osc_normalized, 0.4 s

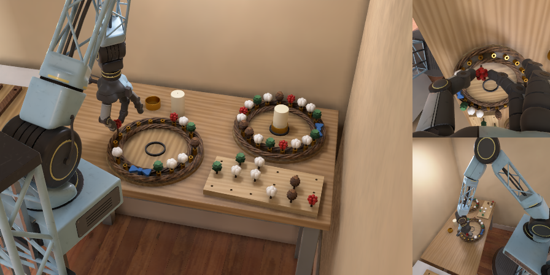R 539 252 125, -1 0 -100, 99 14 0, 22, tips 0 -23 175, 30 95 176, 0 23 177, -30 95 176. Base. Camera -499 -821 1271, 63 44 -64, 57 -82 1

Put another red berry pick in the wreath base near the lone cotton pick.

[-0.024, 0.063, -0.110, -0.007, 0.000, 0.000, 0.90, 0.000, 0.000, 0.000, 0.000, 0.000, 0.000, 0.000, 0.000, 0.000, 0.000, 0.000, 0.000, 0.000, 0.000, 0.000]
